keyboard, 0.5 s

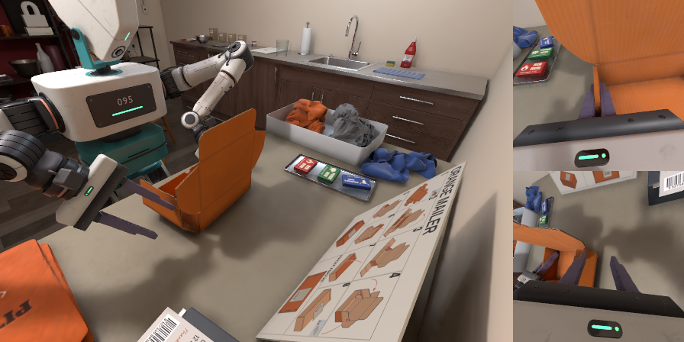R -204 387 365, 61 75 23, -45 58 -68, 58. L -32 467 627, 69 56 -46, -55 0 -84, 9. Base. Camera 495, 1 57 82, 100 -2 0

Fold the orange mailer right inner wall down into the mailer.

R> d38 f13 w56 i2 l2 z3 L> x1
